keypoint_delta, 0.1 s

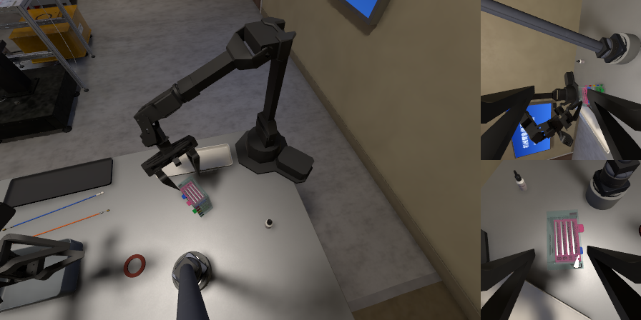R -155 522 253, 33 87 -38, -74 -1 -67, 66. L -302 384 48, 92 27 28, -26 96 -7, 66. Camera 653, 0 85 52, 100 0 0

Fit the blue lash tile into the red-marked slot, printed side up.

R494472507497500496504499502
